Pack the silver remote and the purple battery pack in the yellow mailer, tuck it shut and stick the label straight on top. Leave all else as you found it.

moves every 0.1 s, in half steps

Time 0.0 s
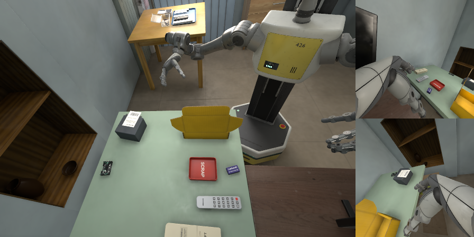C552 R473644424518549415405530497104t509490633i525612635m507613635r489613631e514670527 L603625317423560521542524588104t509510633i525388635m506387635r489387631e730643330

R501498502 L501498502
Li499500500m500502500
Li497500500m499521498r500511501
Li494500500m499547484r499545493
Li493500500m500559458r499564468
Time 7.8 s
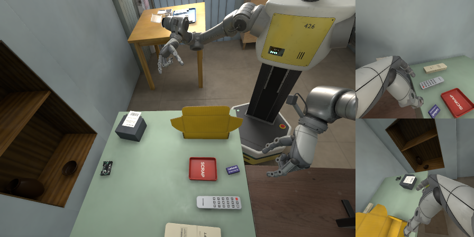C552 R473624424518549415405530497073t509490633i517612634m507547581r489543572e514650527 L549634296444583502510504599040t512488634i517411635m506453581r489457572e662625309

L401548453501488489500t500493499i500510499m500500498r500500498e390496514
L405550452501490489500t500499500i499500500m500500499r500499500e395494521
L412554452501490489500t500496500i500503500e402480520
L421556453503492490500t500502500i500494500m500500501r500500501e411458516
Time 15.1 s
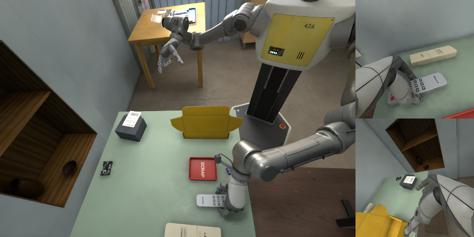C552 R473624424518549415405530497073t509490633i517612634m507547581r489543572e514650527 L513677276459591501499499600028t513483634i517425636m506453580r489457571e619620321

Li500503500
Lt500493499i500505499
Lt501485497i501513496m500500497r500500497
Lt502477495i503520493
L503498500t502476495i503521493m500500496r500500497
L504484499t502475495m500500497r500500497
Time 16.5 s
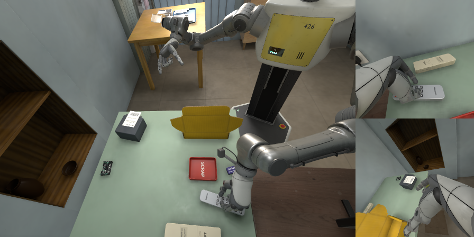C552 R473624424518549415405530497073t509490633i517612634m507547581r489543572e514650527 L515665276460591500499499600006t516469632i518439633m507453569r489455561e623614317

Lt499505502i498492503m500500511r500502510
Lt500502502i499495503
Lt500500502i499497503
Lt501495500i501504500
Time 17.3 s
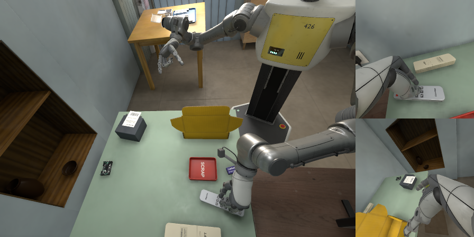C552 R473624424518549415405530497073t509490633i517612634m507547581r489543572e514650527 L515665276460591500499499600000t516463634i518442636m507453580r489457571e623614317

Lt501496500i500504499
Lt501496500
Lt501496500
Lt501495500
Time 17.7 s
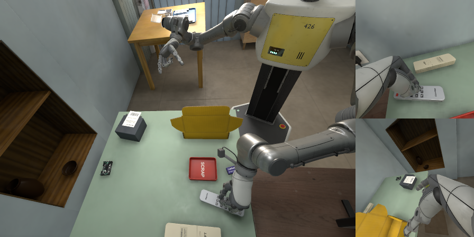C552 R473624424518549415405530497073t509490633i517612634m507547581r489543572e514650527 L515665276460591500499499600000t517459634i518444636m507453580r489457571e623614317

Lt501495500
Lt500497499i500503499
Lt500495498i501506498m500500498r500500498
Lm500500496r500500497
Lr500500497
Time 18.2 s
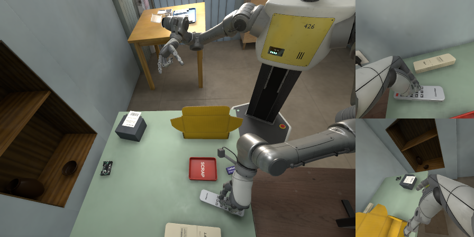C552 R473624424518549415405530497073t509490633i517612634m507547581r489543572e514650527 L515665276460591500499499600000t517457634i518445635m507453578r489457569e623614317

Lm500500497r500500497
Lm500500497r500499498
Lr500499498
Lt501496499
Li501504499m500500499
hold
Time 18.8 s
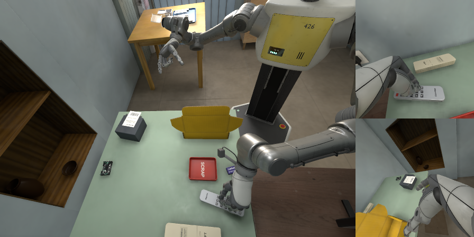C552 R473624424518549415405530497073t509490633i517612634m507547581r489543572e514650527 L515665276460591500499499600000t517457634i518445635m507453574r489456566e623614317

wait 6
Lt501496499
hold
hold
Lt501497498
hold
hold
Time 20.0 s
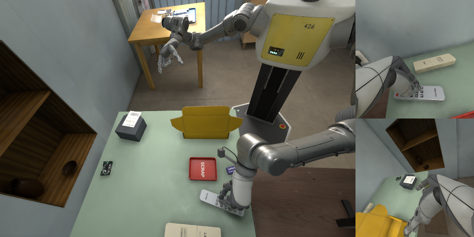C552 R473624424518549415405530497073t509490633i517612634m507547581r489543572e514650527 L515665276460591500499499600000t517458634i518445636m507453574r489456566e623614317

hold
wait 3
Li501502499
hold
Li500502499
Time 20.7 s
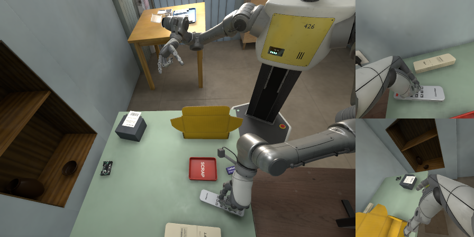C552 R473624424518549415405530497073t509490633i517612634m507547581r489543572e514650527 L515665276460591500499499600000t517458634i519445635m507453574r489456566e623614317

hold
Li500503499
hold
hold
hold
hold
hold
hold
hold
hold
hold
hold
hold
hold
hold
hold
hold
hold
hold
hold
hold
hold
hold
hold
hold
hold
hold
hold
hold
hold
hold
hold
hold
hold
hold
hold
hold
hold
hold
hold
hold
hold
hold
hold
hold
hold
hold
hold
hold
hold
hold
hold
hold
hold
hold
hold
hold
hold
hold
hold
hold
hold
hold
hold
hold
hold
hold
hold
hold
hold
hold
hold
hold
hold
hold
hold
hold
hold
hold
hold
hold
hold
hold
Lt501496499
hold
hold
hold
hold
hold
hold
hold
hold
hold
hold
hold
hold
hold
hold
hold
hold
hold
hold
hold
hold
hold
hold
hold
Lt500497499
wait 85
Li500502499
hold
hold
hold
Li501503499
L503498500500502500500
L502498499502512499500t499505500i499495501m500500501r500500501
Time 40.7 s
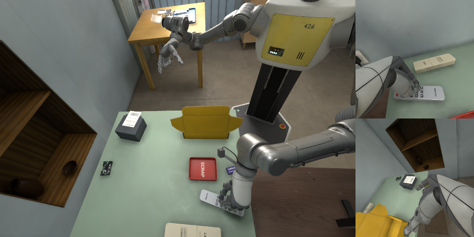C552 R473624424518549415405530497073t509490633i517612634m507547581r489543572e514650527 L515665276460591500499499600000t517458634i519445635m507453574r489456566e623614317

L501498494502522496500t497519501i498479503m500500504r500501503
L506502495500528497500t495529500i498467501m500500506r500501505
L512508499500532500500t496526500i499471499m500500505
L516510501500532503500i499483498
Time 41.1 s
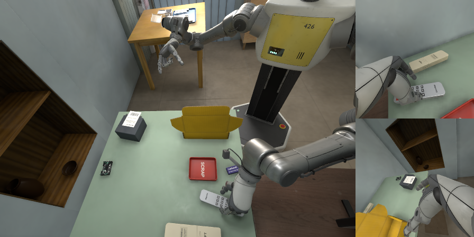C552 R473624424518549415405530497073t509490633i517612634m507547581r489543572e514650527 L516666276463592509519498598032t513483634i517416637m507453579r489457570e626615316

L517506499500528507500t499505500m500500501r500500501
L512504499502516506500t500501500i500499500
L506502501
L498518504i500501500
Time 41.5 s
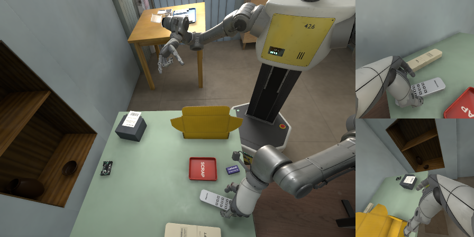C552 R473623424518549415405530497073t509490633i517612634m507547581r489543572e514650527 L518668276462591514532499595040t512488634i516410636m507453580r489457571e631618314

L496540505
L495546504t500499500
L497536502498500501500i500501500
L500518503
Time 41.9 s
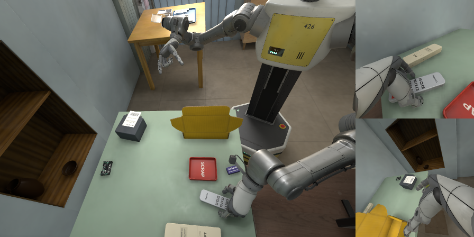C552 R473624424518549415405530497073t509490633i517612634m507547581r489543572e514650527 L516676276462591514532499595039t512487634i516411636m507453580r489457571e629622316

L501504502
Lt500501500
Lt500497500i500504499
hold
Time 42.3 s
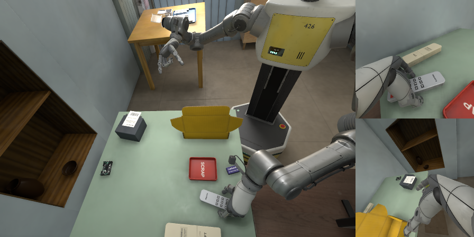C552 R473624424518549415405530497073t509490633i517612634m507547581r489543572e514650527 L516677277462591514532499595038t512487634i516413635m507453580r489457571e629622316

Li500505500
Li500505500
hold
Li500505500
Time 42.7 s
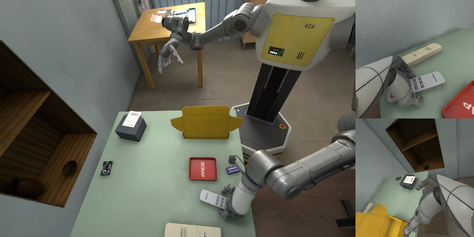C552 R473624424518549415405530497073t509490633i517612634m507547581r489543572e514650527 L516677277462591514532499595034t513486634i516419635m507453580r489457571e628622316

Lt501497500i500504500
Li500504500
Lt501496500i500504500
Lt501496500i500504500
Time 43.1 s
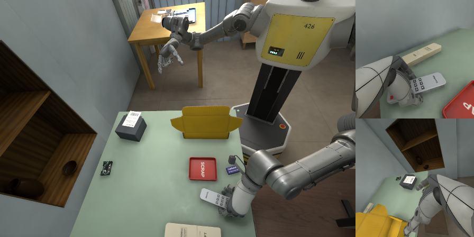C552 R473624424518549415405530497073t509490633i517612634m507547581r489543572e514650527 L516677277462591514532499595030t513485634i516423635m507453580r489457571e628622316

Lt501495500i500504500
Lt501495500i500504500
Lt501495500i500505500
Li500504499
Lt501487498i501511497m500500498r500499498
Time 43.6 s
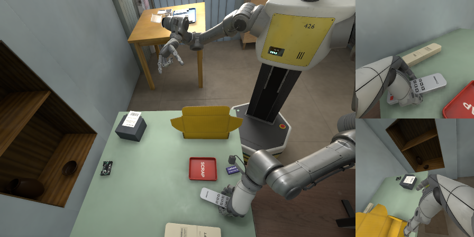C552 R473624424518549415405530497073t509490633i517612634m507547581r489543572e514650527 L516677277462591514532499595027t513483634i516426635m507453580r489457571e628622316

Lt502479496i503518494m500500496r500500497
Lt502477495i503519494r500500497
L504498499t502476495i503520494m500500497r500500497
L504484499t502477496m500500497r500500497
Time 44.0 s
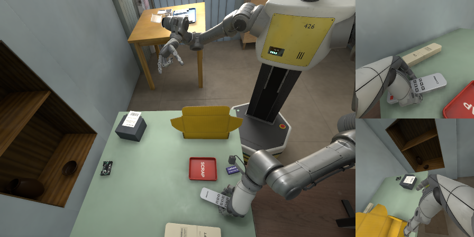C552 R473624424518549415405530497073t509490633i517612634m507547581r489543572e514650527 L516677276462591514532499595025t513481634i517427635m507453576r489456567e629622316

L507464500t501480497i501518495m500500497r500500497
L510444500t501487498i501512497m500500497r500499497e508482491
L513434497t501490499i501509498m500500497r500499497e510480490
L512452496t501489499i502510498m500500497r500499497
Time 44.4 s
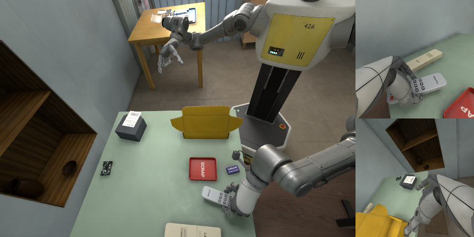C552 R473624424518549415405530497073t509490633i517612634m507547581r489543572e514650527 L518666276461591514532499595026t513482634i517426635m507453572r489455563e631618314

Lt501486498i502513497m500500497r500499497
L503498500t501483497i501515496m500499497
Lt501481497i502517496r500499498
Lt501479496i502519495m500499498r500499499
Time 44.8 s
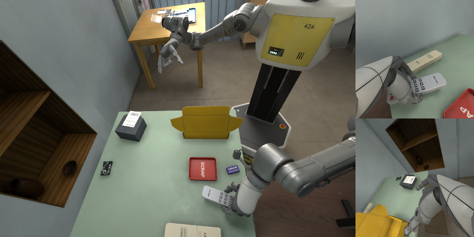C552 R473624424518549415405530497073t509490633i517612634m507547581r489543572e514650527 L518665276462591514532499595025t513481634i516426635m507452568r489454561e632618314

Lt501477496i503521494
Lt502478495
Lt501478495
Lt501478495
Lt501478495
Lt501478495
Lt501478495
Lt501478495
Lt501478495
Lt501478495
Lt501478495
Lt501478495
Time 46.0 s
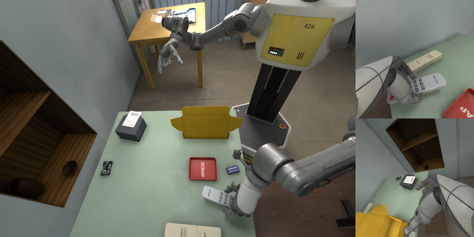C552 R473624424518549415405530497073t509490633i517612634m507547581r489543572e514650527 L518665276462591514532499595025t513481634i516426635m507452567r489454560e632618314

Lt501478495
Lt500478495
Lt500478495i503522493
Lt500478495
Lt500478495
Lt501478495
Lt501478496
Lt500478496
Lt500478495
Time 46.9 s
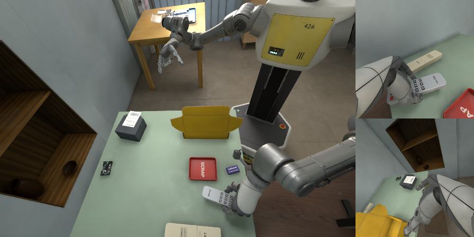C552 R473624424518549415405530497073t509490633i517612634m507547581r489543572e514650527 L518665276462591514532499595025t513481634i516427635m507452567r489454560e632618314

Lt500478495
Lt500477495
Lt500478496i504521494
Lt500478496
Lt500478495
Lt500478495
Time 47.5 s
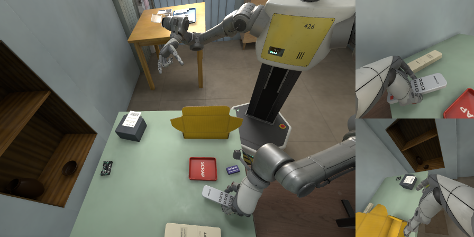C552 R473624424518549415405530497073t509490633i517612634m507547581r489543572e514650527 L518665276462591514532499595025t513481634i517427635m507452567r489454560e632618314

Lt500478495
Lt500478495
Lt500478495
Lt500478495
Lt500478495
Lt500478495
Lt500478495
Lt500478495
Lt500478495
Lt500478495
Lt500478495
Lt500478495
Lt500478495
Lt500478495
Lt500478495
Lt500478495
Lt500478495
Lt501478495
Lt501478495
Lt501478495
Lt501478496
Lt501478496
Lt501478495
Lt501478495
Lt501478495
Lt501478495
Lt501478496
Lt501478496
Lt501478495
Lt501478495
Lt501478495
Lt501478495
Lt501478496
Lt501478496
Lt501478495
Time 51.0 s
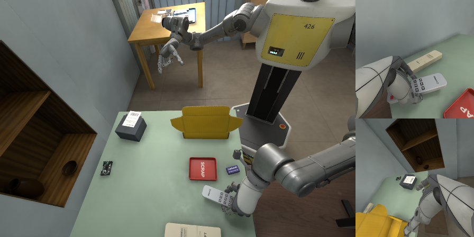C552 R473624424518549415405530497073t509490633i517612634m507547581r489543572e514650527 L518665276462591514532499595025t513481634i517427635m507452567r489454560e632618314

Lt501478495
Lt502478495
Lt502478495
Lt502478496
Lt502478496
Lt502478496
Lt502478495
Lt502478495
R503494500 L503494500t502478495
R503486500e499488498 L503486500t502478495e494488502
R503476500e502478499 L504476502t502478496e494478502
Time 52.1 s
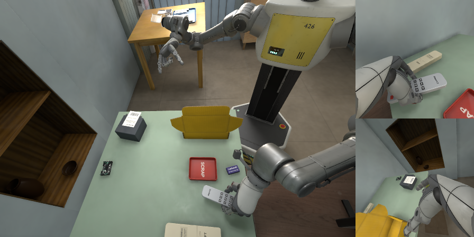C552 R473622424518549415405530497073t509490633i517612634m507547581r489543572e514648527 L518664276462591514532499595025t513481634i517427635m507452567r489454560e632617314

R504466502e502468499 L504464502t502478496e495468504
R504458502e499460498 L504456502t502478496e494460502
R503448500e493452498 L503448500t502478495e494452502
R503444500e490448497 L503444500t502478495e496452501
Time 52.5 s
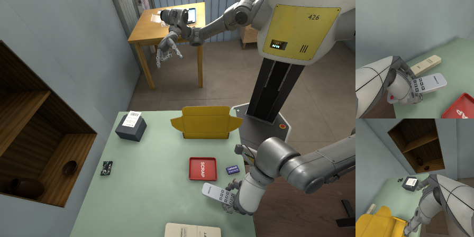C552 R473614424518549415405530497073t509490633i517612634m507547581r489543572e514640527 L518655276461591514532499595025t513481634i517427635m507452567r489454560e632608314

R503446500e492450499 L503446500t502478495e496454501
R503452500e496456498 L504454502t502478495e494458502
R503456500e498458497 L504456502t502478496e494458502
R504456502e499460498 L503456500t502478496e494458502
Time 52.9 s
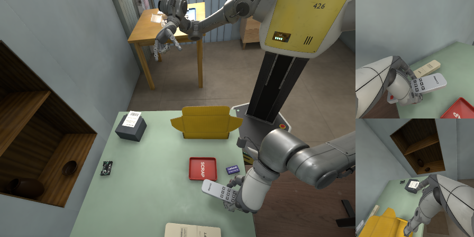C552 R473603424518549415405530497073t509490633i517612634m507547581r489543572e513629527 L518645276462591514532499595025t513481634i517427635m507452567r489454560e632598313

R504458502e499462498 L503458500t502478496e492460503
R503458500e499460498 L501456502t502478495e494460502
R503458500e498458497 L504456502t503478495e494460502
R503454500e498458497 L504454502t503478495e494458502
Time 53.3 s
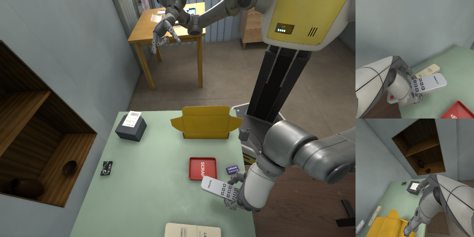C552 R473594424518549415405530497073t509490633i517612634m507547581r489543572e513620527 L518635276462591514532499595025t513481634i517427635m507452567r489454560e632589313

R504454502e499458498 L503456500t503478496e494458502
R504458502e499458498 L503458500t503478496e492460503
R503456500e498458497 L504456502t503478496e494460502
R503456500e498458497 L504454502t503478495e494458502
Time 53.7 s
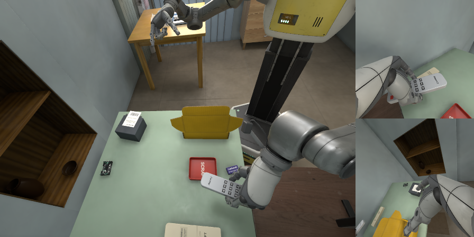C552 R473585424518549415405530497073t509490633i517612634m507547581r489543572e513611527 L518626276462591514532499595025t513481634i517427635m507452567r489454560e632579313

R504456502e498458497 L503456500t503478495e494458502
R504458502e499460498 L503456500t503478495e492458503
R503458500e499460498 L504458502t503478496e494460502
R503464500e502462499 L504464502e494464505
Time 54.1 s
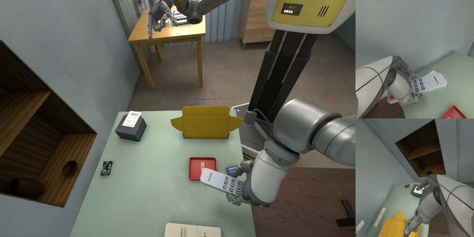C552 R473576424518549415405530497073t509490633i517612634m507547581r489543572e513602527 L518617276462591514532499595025t513481634i517427635m507452567r489454560e632570313

R504472499e503472498 L503474500e494470505
R506484501e502484496 L503484500
hold
R503496500
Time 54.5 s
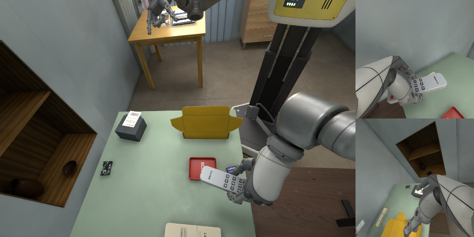C552 R473572424518549415405530497073t509490633i517612634m507547581r489543572e514598528 L518614276462591514532499595025t513481634i517427635m507452567r489454560e632566314

hold
hold
hold
hold
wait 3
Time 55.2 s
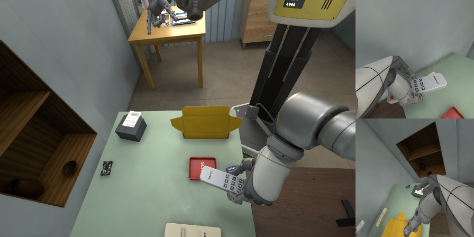C552 R473572424518549415405530497073t509490633i517612634m507547581r489543572e514598528 L518614276462591514532499595025t513481634i517427635m507452567r489454560e632566314

B500498501
B500493502
B501486505
B501477508
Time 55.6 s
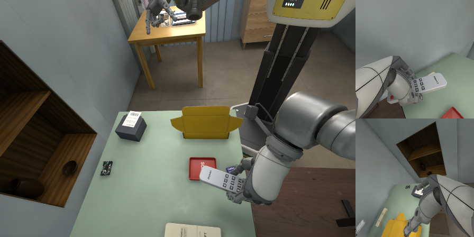C552 R471572424519549415405530496073t509490633i517612634m507547581r489543572e511598528 L517614276461591514531499595025t513481634i517427635m507452567r489454560e630566315

B501469511
B501462513
B502456515
B502450518
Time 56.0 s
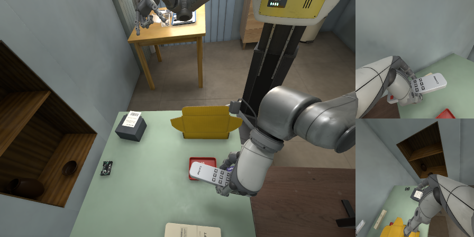C552 R458572426522549416405530492073t509490633i517612634m507547581r489543572e494598532 L510614281461591512527499596025t513481634i517427635m507452567r489454560e622566324

B503445520
B503442520
B503439521
B503438522
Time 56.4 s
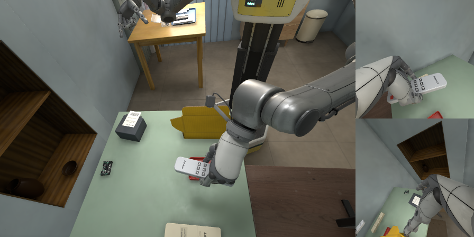C552 R438572429527549417406530487073t509490633i517612634m507547581r489543572e468598536 L499614286460591510521499598025t513481634i517427635m507452567r489454560e608566336

L504496502 B503438522
B503438521
B503440521
B503443520
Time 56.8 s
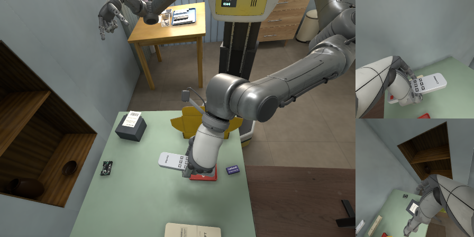C552 R417572430533549419407530480073t509490633i517612634m507547581r489543572e439598539 L487614292460591507515499599025t513481634i517427635m507452567r489454560e593566349

B502447519
B502452517
B502458515
B502465512
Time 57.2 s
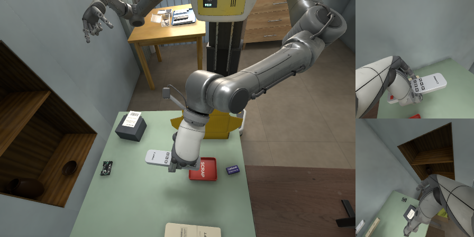C552 R400572430537549421408530475073t509490633i517612634m507547581r489543572e417598540 L477614296459591505510499600025t513481634i517427635m507452567r489454560e580566358

B501473510
B501480507
B500488504
hold
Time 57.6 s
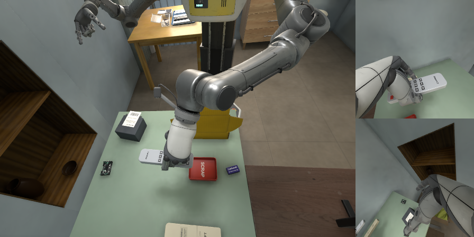C552 R393572429539549422408530473073t509490633i517612634m507547581r489543572e407598540 L473614297459591504507499600025t513481634i517427635m507452567r489454560e575566362

hold
hold
hold
hold
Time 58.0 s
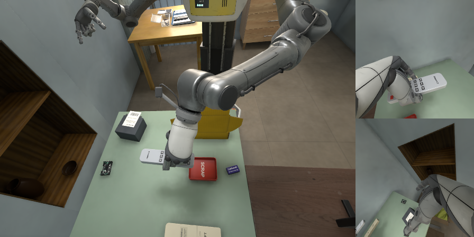C552 R394572429539549422408530473073t509490633i517612634m507547581r489543572e407598540 L474614297459591504507499600025t513481634i517427635m507452567r489454560e574566362

hold
hold
hold
hold
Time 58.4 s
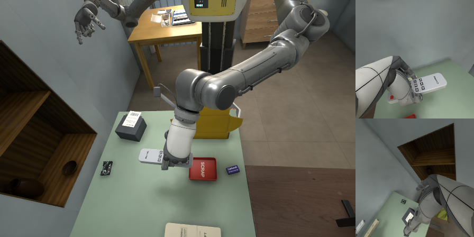C552 R393572429539549422408530473073t509490633i517612634m507547581r489543572e407598540 L473614297459591504507499600025t513481634i517427635m507452567r489454560e574566362

hold
hold
hold
hold
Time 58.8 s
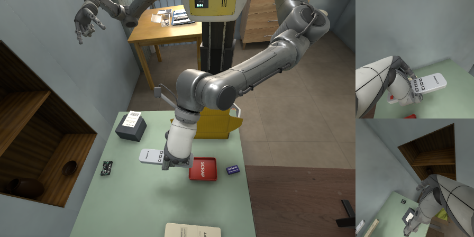C552 R393572429539549422408530473073t509490633i517612634m507547581r489543572e407598540 L473614297459591504507499600025t513481634i517427635m507452567r489454560e574566362

hold
Lt505478496i502521494
hold
hold
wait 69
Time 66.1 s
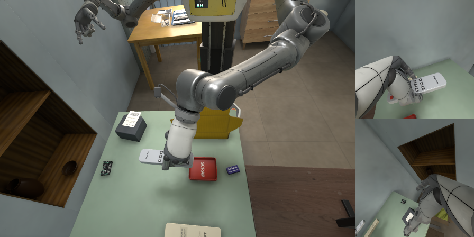C552 R393572429539549422408530473073t509490633i517612634m507547581r489543572e407598540 L473614297459591504507499600025t513480634i517426636m507452567r489454560e574566362

R507498500505502496500t500504501i499492502 L479510531506500511500
R510498497508506491500t501508501i499489502 L453524564513500523500
R512498496510508490500t502511500i500486501 L441528584518500529500
R511498494511508491500t502511500i500488500 L441524594520500533500
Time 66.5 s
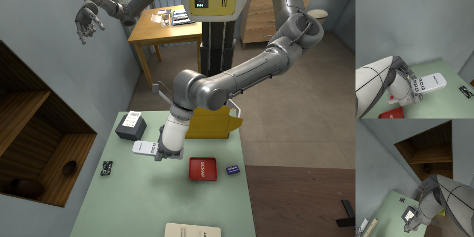C552 R394572428539551423409536478060t510498634i516601636m507547581r489543572e404595539 L464618308447584511508492599025t513480634i517426636m507452567r489454560e574572364

R514498495513508490500t501509500i500490500 L441520601524500534500t505481497i502518495
R514498495511508489500t502509500i500491500 L443516607529500538500t504484497i501516495e495572529
R515498493511508489500t502510500i500490500 L445510613533498540500t504486498i501514496e497576535
R514500492513508487500t502510500i500489500 L451502616536498540500t505484497i502516495e498576540
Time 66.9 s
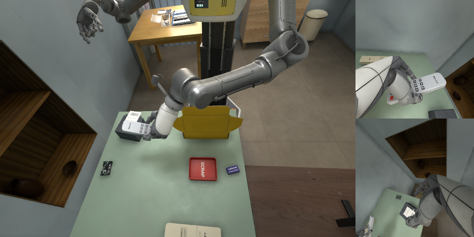C552 R396573427538554425412545488042t512509634i516588636m507547581r489543572e399588536 L450621332427563526511474596026t513481634i516426635m507452567r489454560e574587370

R514498492514508489500t502510500i500489500 L459492617541498539500t505481497i503518495e500574543
R515500491514510489500t502510500i500489500 L465486618543498540500t504479496i503520494e499576548
R517500489513510487500t501508500i500494500 L474478614546498540500t504478496i503521494e502574552
R519502488513510485500t501507500i500494500 L483474609549500538500e501572554
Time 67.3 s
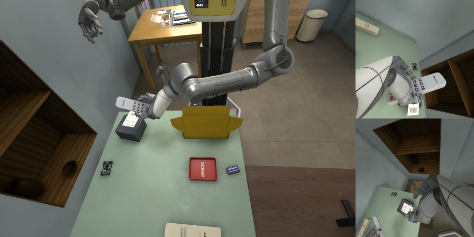C552 R399573425538558428416554499024t514521634i516576636m507547580r489543572e393581530 L441617358412528539521449584025t513481634i516426635m507452567r489454560e575603380

R519502488515510486500t501507500 L491470600548500533500e501566557
R517500487515510486500t500506499i501488498m500500499r500500499 L498466592549500531500
R519500485513510485500t500499500i500499500m500500499r500501500e479452476 L504462588550502529500
R519504485513510485500t500500501m501500500r500501500e479440483 L511458583553502530500e508544547
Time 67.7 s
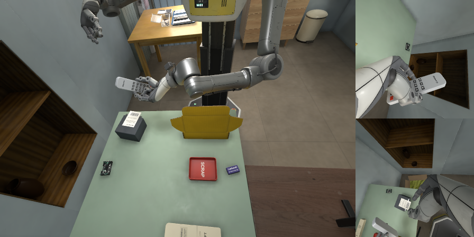C552 R402574421540561432423563512014t515527634i517568635m507547580r489543571e389572525 L440608378410491542535428560025t513480634i516426635m507452567r489454560e576617392

R520504487515510486500t500501501m500500501r500500501e481450479 L516456576555502529500e515534536
R521504484513510487500e484466467 L521456573555504526500e513536540
R521504481512510486500r500499500e488474464 L526456566557506524500e516528533
R521504484513510485500e487464470 L528456559558506523500e516528538
